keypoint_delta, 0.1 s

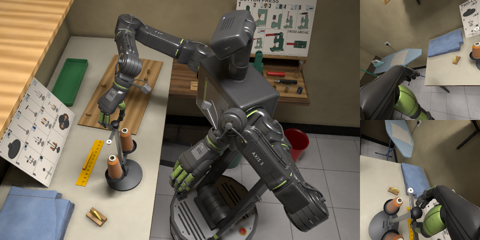R -216 952 818, -1 100 1, -72 0 -70, 36, tips 15 21 125, 24 71 125, 6 73 126, -10 40 58, -22 41 53. L 50 864 547, 0 100 1, 89 0 45, 96, tips 15 12 123, 21 -106 124, 4 -106 125, -13 -107 122, -28 -104 102. Base. Camera 1311, 2 75 66, 100 -2 0

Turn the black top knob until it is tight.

R500501501480500517517500482t500500500i500501500m500501500r500500504l501498505 L499500501500500500500500500 B500500500
